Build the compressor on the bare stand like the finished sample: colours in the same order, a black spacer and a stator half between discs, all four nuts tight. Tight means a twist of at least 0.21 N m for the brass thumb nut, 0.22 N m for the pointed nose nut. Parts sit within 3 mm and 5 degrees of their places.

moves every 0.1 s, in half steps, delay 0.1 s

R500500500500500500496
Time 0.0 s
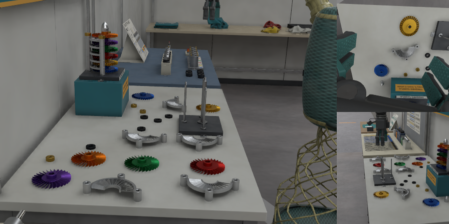C517 R552541745500600499471499404112e650458810

R487512502501496501500
R471528506505492507492
R450548511505486513500
R434564513504480517491e458526508
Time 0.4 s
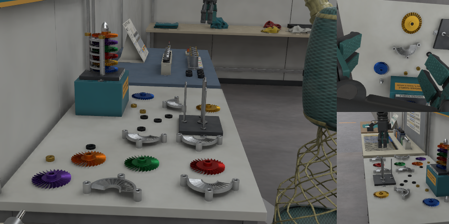C517 R548545746496600501475500403102e648459809

R426574516504478520500e451534512
R422576518502478521492
R422576518501478523500
R423574516501476523492
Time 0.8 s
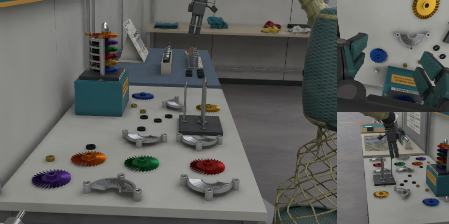C517 R531561750483598502491500400087e638465811

R423574516500476521500e454544518
R422576518498478523493e453550522
R420576519498478523500e454552521
R423574519497478521492e454554521
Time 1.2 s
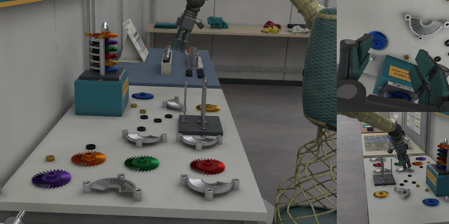C517 R516576754470595498506500400073e627475814

R424574518497478521500e454558523
R422574518495478523492
R422576518494478522500
R423574519494478522493
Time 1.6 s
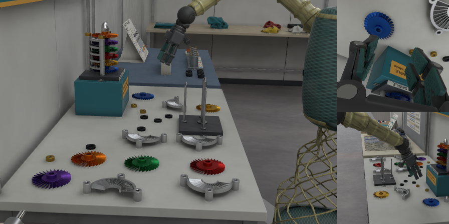C517 R500592758457590490522500403059e617488818

R422574521492478520500e459594539
R423574519492478520495e461606543
R429580519492480520500
R437582516492482517500
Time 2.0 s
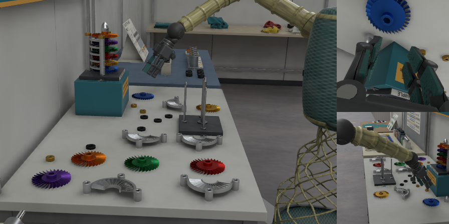C517 R483608762448583478538500408047e607508826

R458574511495488512500
R479560505496494507500
R493536502
R500516500
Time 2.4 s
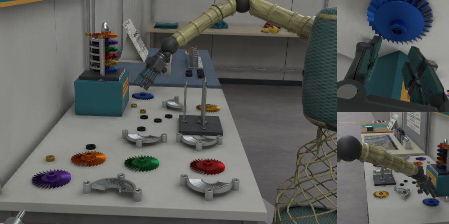C517 R473625765444577470547500412047e601526830

hold
hold
R499510504e500512506
R499520507
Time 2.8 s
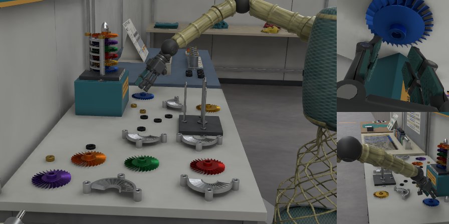C517 R473626765443577470547500412047e601527830

R499526507
R499522501
R501514499
hold
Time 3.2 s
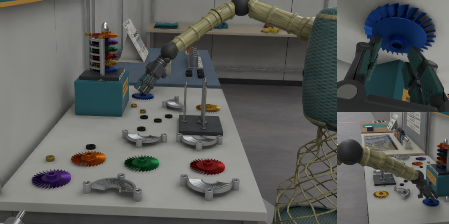C517 R473632766443577470547500412047e600530830

R500498500
hold
R499498499500500500460
R499498499500500500460
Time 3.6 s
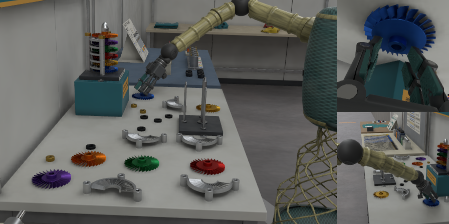C517 R473632766443577470547500412047e600530830

R501500499500500500460
R501500499500500500472
hold
R500500500
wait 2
R504476493
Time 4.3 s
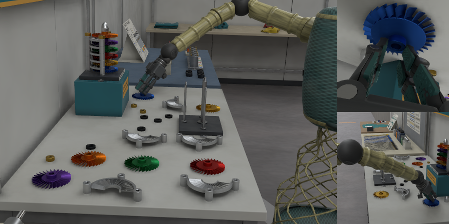C517 R473632766443577470547500412028e600530830

R513452482500502500500
R531438457500504500500e511420470
R548440433500506500500e509394443
R556446421503506500500e506380416
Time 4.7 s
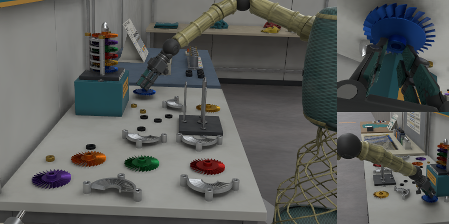C517 R476624762443576470545500411028e602521827

R558450418503506500500e509374395
R558452421501508499500
R560452422501508499500e522384369
R561454421501508499500e526424421
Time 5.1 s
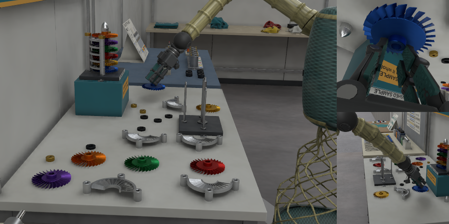C517 R487614746441576473542500409028e604493804

R560456419500508497500e524458473
R557456422499508499500e522470488
R557452419500506500500e523466478
R560452414500506500500e524462468
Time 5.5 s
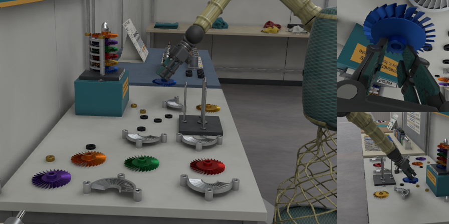C517 R499604729440577477536500407028e609480793

R560452416500508500500e525460458
R558454421500508500500e526460453
R557454419499506499500e527460449
R557452419499506499500
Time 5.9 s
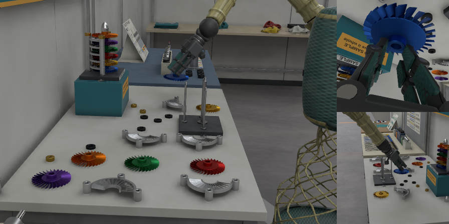C517 R514592709438577481530501405028e615472784

R558454418500506500500
R556454421500506500500
R553456424500506500500
R542464438500506500500e526476459
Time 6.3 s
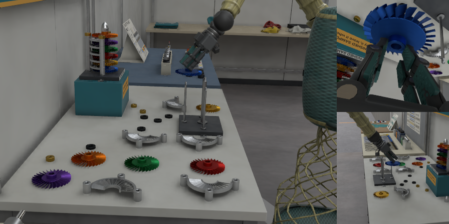C517 R526582691438577484525500403028e622463772

R531474457
R515488481
hold
hold
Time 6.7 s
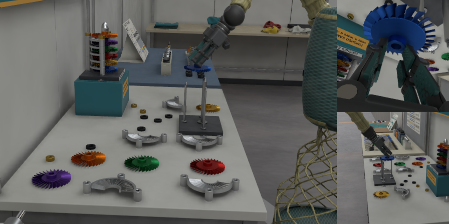C517 R533577681437577486522500403028e626459765

hold
R506498473
R513500447
R519502423500502500500e493502442
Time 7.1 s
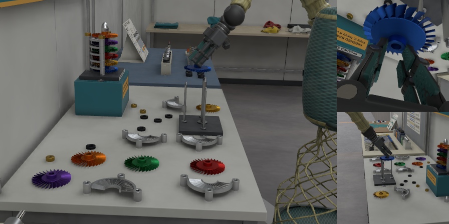C517 R533577679437577485523500403028e626459764

R523502413e491506435
R520506418e493506434
R516510431e493508442
R509526460e489510458
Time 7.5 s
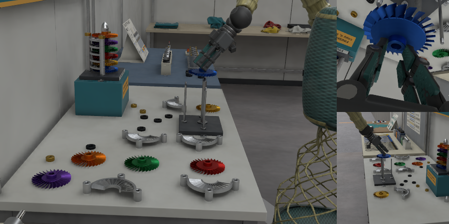C517 R537578662437577486522500402028e624460750

R504542487e486514471
R501556501e482518475
R501564501e459536495
R501586499e432558509
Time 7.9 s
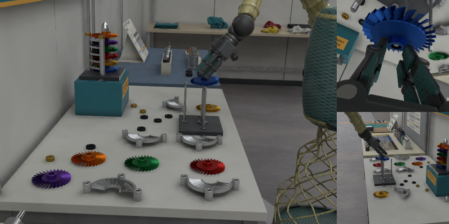C517 R538586657437577486522500402028e621463742

R499602499e429564495
R499608499e438564479
R501604499e440568480
R501594499e428582511
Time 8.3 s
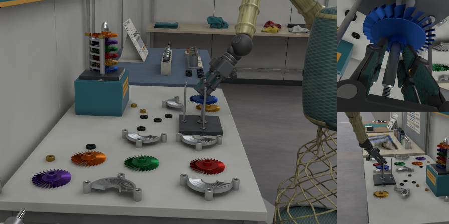C517 R538606657438577486522500402028e608475741

R501578499e420592541
R503554497e438578541
R503532497e462552527
R503514497500498500500e481526515
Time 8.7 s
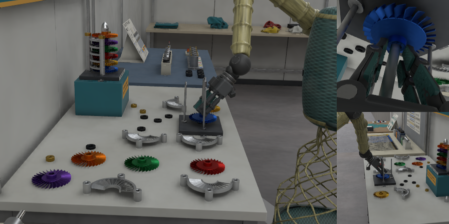C517 R538623657437577486522500402028e593492745

Re493508507
hold
hold
R501498499500500500500
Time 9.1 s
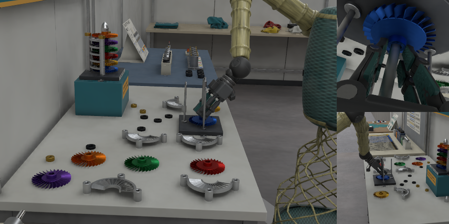C517 R538625657437577486522500402028e591495747

hold
hold
hold
R500498500
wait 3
R501498499500500500516
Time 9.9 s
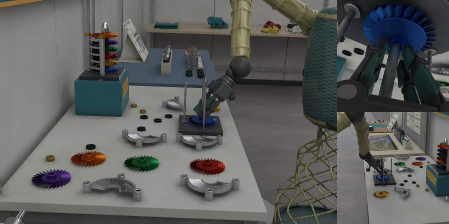C517 R538625657437577486522500402028e591495747

R501500499
R501500499
hold
hold
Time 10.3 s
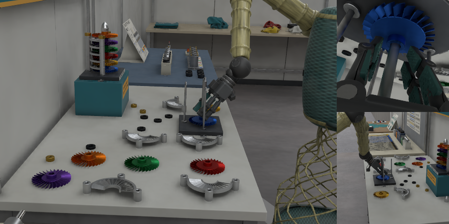C517 R538625657437577486522500402044e591495747

hold
R500472500
R500444500
R501416499
R501400499
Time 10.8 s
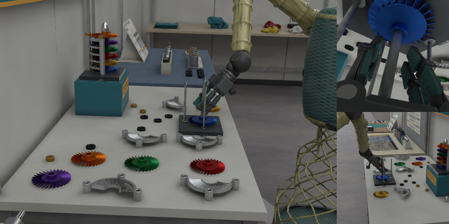C517 R538619657437577486522500402044e594491748

R500390500
R499390501e548442533
R496390502499500499500e544450537
R486396504e540458539
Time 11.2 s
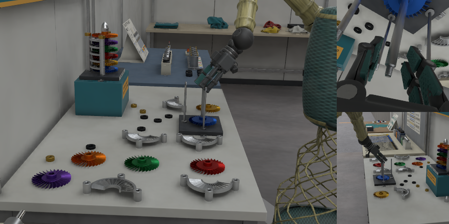C517 R539594657437577486522500403044e604477754

R462412512500496500500e522478544
R433438523500492500503e500502551
R412478534500488500500e478526551
R404512537500488500500e463546544
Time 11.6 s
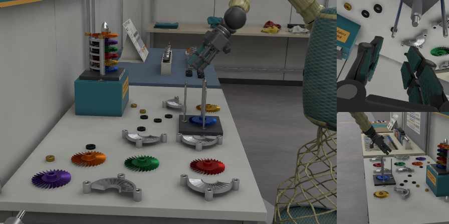C517 R531578660438577484525500403044e609472763

R403530536500488500500e457554539
R403534536499488501500e455558535
R404534537499488501500e455562535
R403536539499488501500e456566533
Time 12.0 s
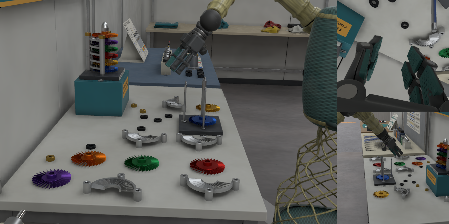C517 R507583669440577477535500406047e600484772

R405538536499488501503e458570529
R410544534501488501500e457576526
R418560531501490501500e458578519
R432578527499492501500e461576510
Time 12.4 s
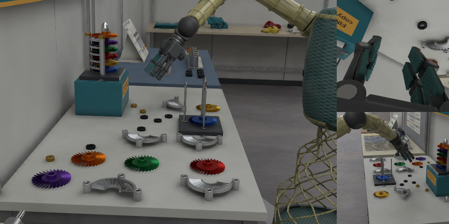C517 R487592677443577473543500410050e591499778

R455594516499494501500e466568499
R476604508e471558490
R493608502e475550483
R500604500e476548481
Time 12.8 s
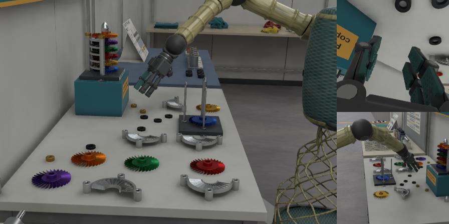C517 R478613681444577470547500411050e583515779

R503584497
R501558499
R503530500
hold
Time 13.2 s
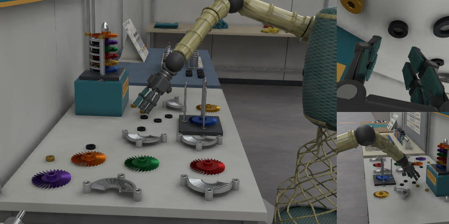C517 R478629681443577470546500411050e579523776

hold
hold
R500510500
R500522503
R500524503
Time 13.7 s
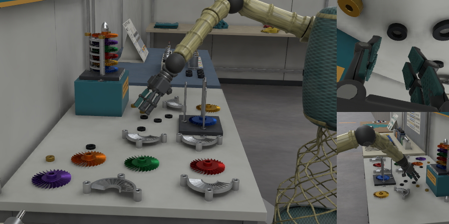C517 R478629681443577470546500411050e579524775

R500520503
hold
hold
hold
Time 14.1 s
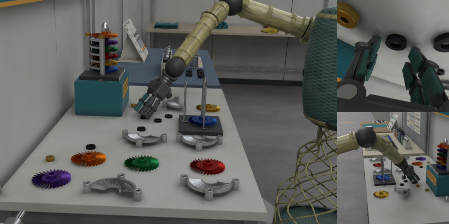C517 R478634681443577470546500411050e578526775

R501500501500500500460
R500500500500500500460
R500500500500500500460
R500500500500500500490
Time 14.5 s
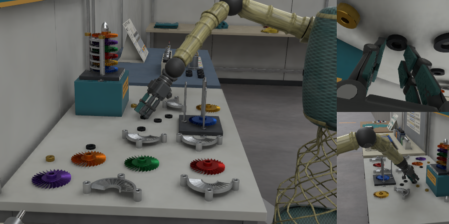C517 R478634681443577470546500411032e578526775

R500500500500500500490
R500500500500500500490
R500500500500500500490
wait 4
R500474500e506488508
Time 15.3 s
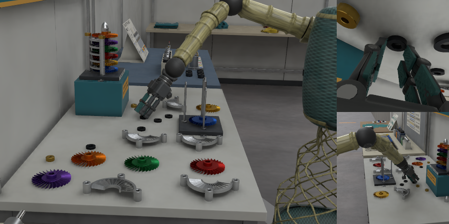C517 R478634681443577470546500411031e578526775

R500444500e511474512
R500414500e519454515
R501398499e522448515
R501392499e524448519
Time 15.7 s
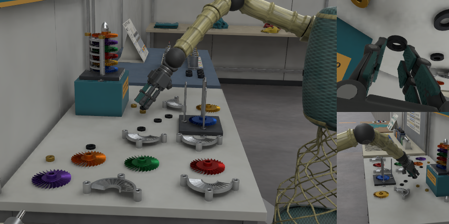C517 R478621682443576470546500411031e580521777

R503390500e524452519
R514392494e526450516
R532400486e530444511
R557416476e534436504
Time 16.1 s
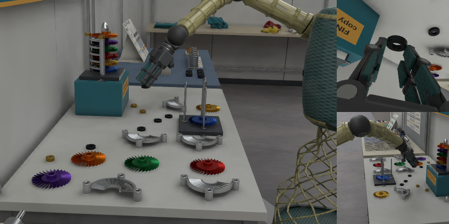C517 R480600681443577470546500411031e586509781

R578436468e538432497
R589458465e539434490
R596470463e538438485
R601476460e537442483
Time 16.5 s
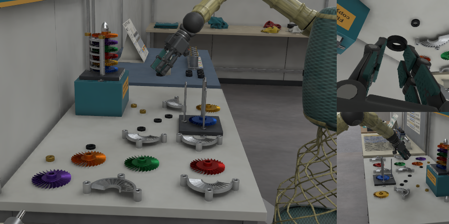C517 R497584674443576470546500411031e594494780

R600478458e537444480
R600480458e537448477
R600480458e537452477
R600480461e536456478
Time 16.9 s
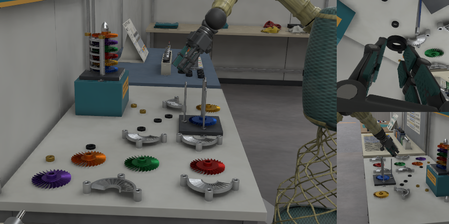C517 R517580666443576470546500411031e603482776

R593482463e533460476
R571500472e520474478
R544516481e506490481
R519516491e498500490
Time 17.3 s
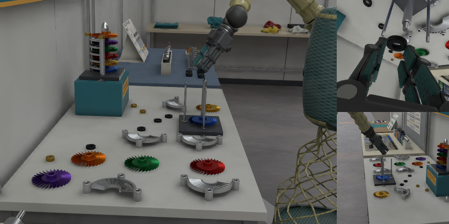C517 R536577658443576470547500411031e610473771

hold
hold
hold
R503510503
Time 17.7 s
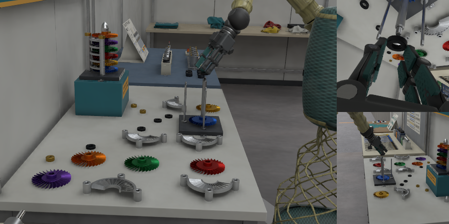C517 R538579657443577470547500412031e609473770

R504522504
R504534504
R501540501
R500548500
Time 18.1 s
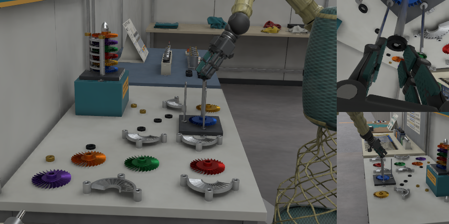C517 R539584658443577470547500412031e608474769

R500558500e471532490
R500576500e458546489
R500588500e451556488
R501594499e448564488
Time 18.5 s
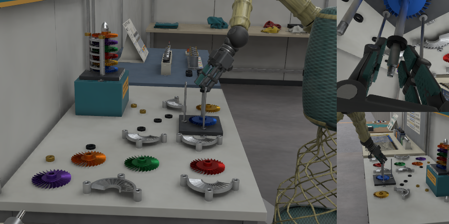C517 R539596658443577470547500412031e602481766

R503594500e451568491
R503580500e457562494
R501564501
R500542500
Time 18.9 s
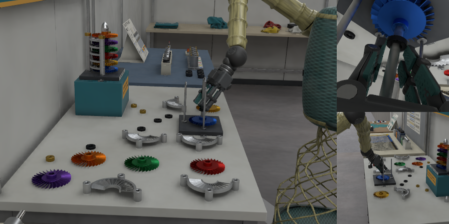C517 R539618658443577470547500412031e591495765

R501526499
R503512500
hold
hold
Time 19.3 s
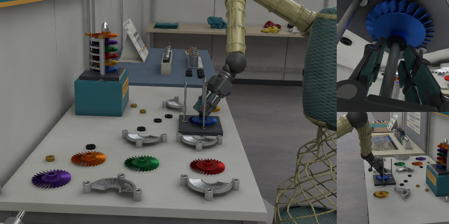C517 R539623658443576470547500411031e588500764

R500500500
R500500500500500500516
hold
hold
hold
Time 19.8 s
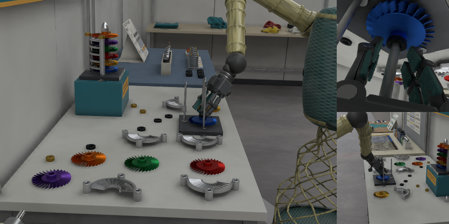C517 R539623658443576470547500411047e588501764

hold
hold
R500474500
R500444500
R500416500
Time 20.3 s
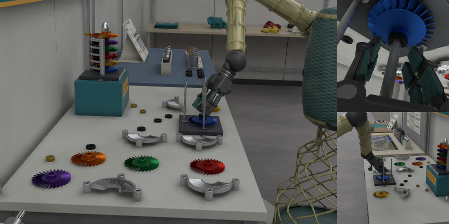C517 R539621658443576470546500411047e589499765

R500400500
R500392500
R500392500501500499500
R496392504503500497500
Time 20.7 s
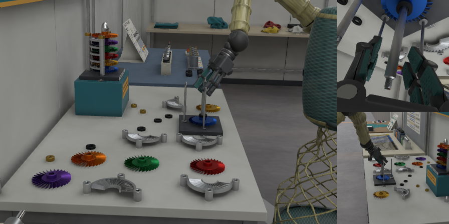C517 R539597658443576470547500412047e599484766

R488396513503502494500e545456530
R471416535509506484500e513498560
R454446563514510472497e486530571
R443482581515510465500e466552564
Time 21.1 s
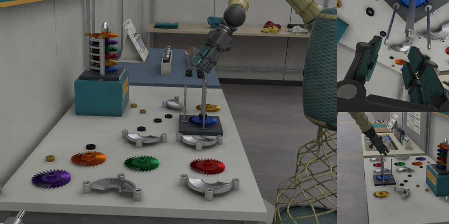C517 R535577663449582475544501410047e609474773

R440510584517510461500e456564549
R439526585517512461500e452568532
R438530587517512461500e454566521
R439532588517512461500e455564508
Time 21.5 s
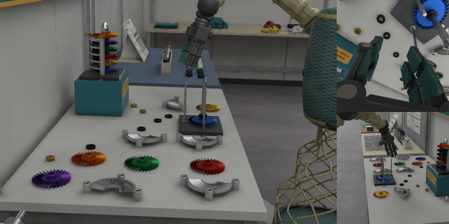C517 R522579682473596488537499407044e601487784

R440532586517512461500e456564498
R439532585517512461497e456568489
R438534587515512462500
R440538586514510464500
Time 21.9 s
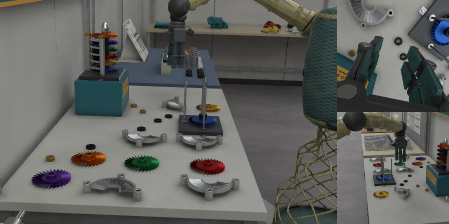C517 R511584698498600498530499405044e591501785

R443544583514510464500
R450562570511510467500e454588467
R458582559509508473500e456594471
R474598541508504483500e466582478
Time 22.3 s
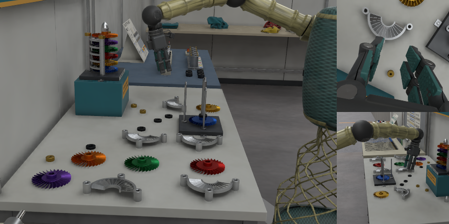C517 R499593715525597504523499403041e582516780

R488606522505502491500e475568486
R496610507e480562492
R497606503e484556497
R500584503e489542498
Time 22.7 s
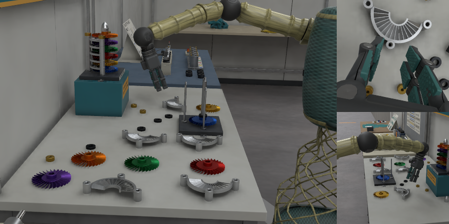C517 R495618721534594506520499402041e576532777

R503558500e494528500
R501528499
hold
hold
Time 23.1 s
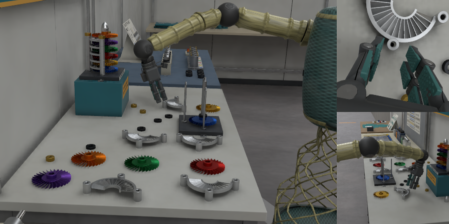C517 R495629721534594507520500402041e575539776

hold
hold
R500514503
R499528504500502500500
R497534503
